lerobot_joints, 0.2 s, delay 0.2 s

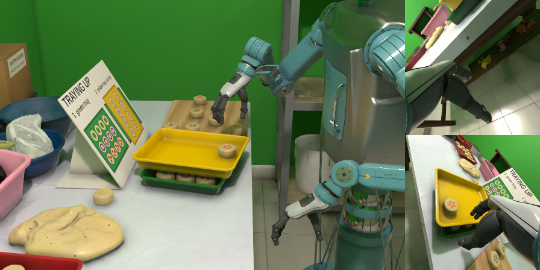R joints 37 27 -39 134 29 -98 29, 421 -98 911, 1 0 -100, 88 48 1, 64, tips 15 7 124, 21 86 125, 4 86 125. L joints -31 28 -14 129 -9 -52 36, 275 240 696, 0 0 -100, -100 0 0, 96, tips 15 12 123, 21 -106 124, 4 -106 125. Torso joints 277. Base. Camera 560 1309 1449, -3 -92 -39, -100 4 -1
{"right_j1.pos": 37.4, "right_j2.pos": 27.2, "right_j3.pos": -38.7, "right_j4.pos": 133.7, "right_j5.pos": 29.3, "right_j6.pos": -97.6, "right_j7.pos": 29.4, "right_grip.pos": 66, "right_thumb_x.pos": 15.2, "right_thumb_y.pos": 7.4, "right_thumb_z.pos": 124.0, "right_index_x.pos": 21.0, "right_index_y.pos": 86.2, "right_index_z.pos": 125.2, "right_middle_x.pos": 4.1, "right_middle_y.pos": 85.9, "right_middle_z.pos": 125.1, "left_j1.pos": -30.6, "left_j2.pos": 28.1, "left_j3.pos": -13.7, "left_j4.pos": 129.3, "left_j5.pos": -8.8, "left_j6.pos": -51.8, "left_j7.pos": 35.8, "left_grip.pos": 100, "left_thumb_x.pos": 15.2, "left_thumb_y.pos": 12.0, "left_thumb_z.pos": 123.1, "left_index_x.pos": 21.2, "left_index_y.pos": -105.6, "left_index_z.pos": 124.2, "left_middle_x.pos": 4.1, "left_middle_y.pos": -106.2, "left_middle_z.pos": 125.3, "t1.pos": 277.0, "forward.pos": 0.0, "left.pos": 0.0, "turn_left.pos": 0.0}

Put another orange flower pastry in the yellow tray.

{"right_j1.pos": 24.1, "right_j2.pos": 46.5, "right_j3.pos": -22.4, "right_j4.pos": 138.7, "right_j5.pos": 44.8, "right_j6.pos": -84.4, "right_j7.pos": 20.4, "right_grip.pos": 66, "right_thumb_x.pos": 14.4, "right_thumb_y.pos": 7.4, "right_thumb_z.pos": 123.9, "right_index_x.pos": 20.9, "right_index_y.pos": 85.8, "right_index_z.pos": 125.2, "right_middle_x.pos": 4.2, "right_middle_y.pos": 86.0, "right_middle_z.pos": 125.1, "left_j1.pos": -30.5, "left_j2.pos": 28.1, "left_j3.pos": -13.7, "left_j4.pos": 129.2, "left_j5.pos": -8.9, "left_j6.pos": -51.8, "left_j7.pos": 35.8, "left_grip.pos": 100, "left_thumb_x.pos": 15.2, "left_thumb_y.pos": 12.0, "left_thumb_z.pos": 123.1, "left_index_x.pos": 21.2, "left_index_y.pos": -105.6, "left_index_z.pos": 124.3, "left_middle_x.pos": 4.1, "left_middle_y.pos": -106.2, "left_middle_z.pos": 125.3, "t1.pos": 277.1, "forward.pos": 0.2, "left.pos": 0.1, "turn_left.pos": 0.0}
